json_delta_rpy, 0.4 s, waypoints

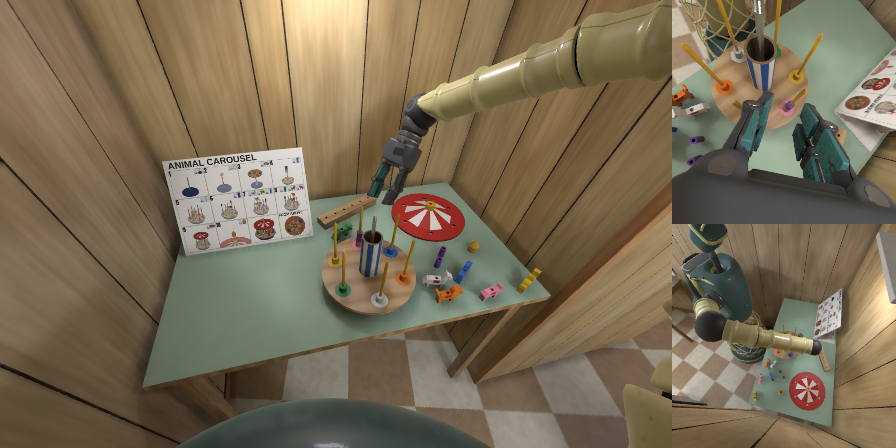R 737 -96 229, -40 37 -84, 67 74 0, 38. Base. Head 3 43. Camera 133 3 675, 73 3 -68, 5 -100 0

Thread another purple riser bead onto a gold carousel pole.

{"arm": {"position": {"x": 7.4, "y": -100.2, "z": -41.4}, "rotation": {"roll": -0.2, "pitch": 0.1, "yaw": 4.5}}, "base": {"forward": -0.1, "left": 0.0, "turn_left": 0.0}, "head": {"pan": 0.1, "tilt": 0.0}}
